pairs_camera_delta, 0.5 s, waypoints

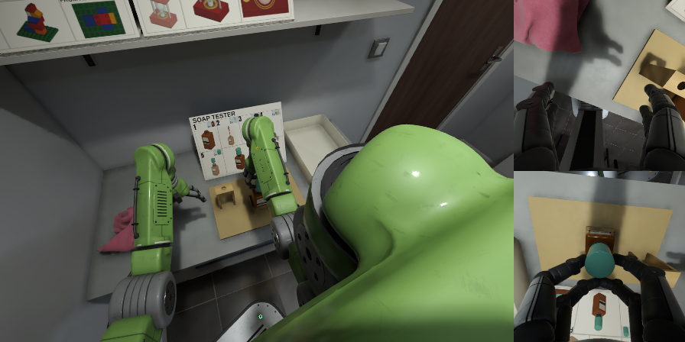R 4 36 824, 0 62 79, -91 33 -26, 30, tips 18 -22 146, 18 24 146, -18 5 140, -18 -5 141. L -256 129 731, 0 62 78, 75 -52 41, 126, tips 18 74 147, 18 -74 147, -18 -74 147, -18 74 147. Base. Camera 1641, 0 -62 -79

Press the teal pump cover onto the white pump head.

R: position x=+0 y=+0 z=+0 rotation rx=+0.1 ry=+0.0 rz=+0.0 grip=+8 thumb thumb_x=+0 thumb_y=-6 thumb_z=+0 index index_x=+0 index_y=+5 index_z=+0 middle middle_x=+0 middle_y=+6 middle_z=+1 ring ring_x=+0 ring_y=-6 ring_z=+1 | L: position x=+0 y=+0 z=+0 rotation rx=+0.1 ry=+0.0 rz=+0.0 | base forward=+0 left=+0 turn_left=+0.0
